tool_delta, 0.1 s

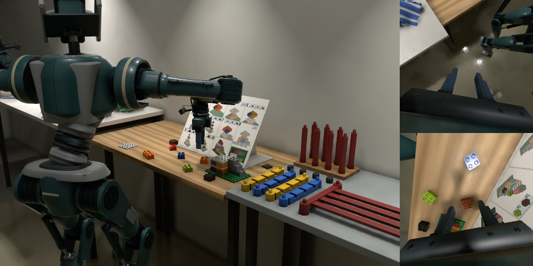R -2 502 1577, -2 100 0, 21 0 98, 54. L -845 263 1778, 34 94 -1, -4 1 -100, 40. Base. Camera 584, 0 28 96, 100 1 0

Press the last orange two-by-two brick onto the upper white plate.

R481501509500499500500 B500500500
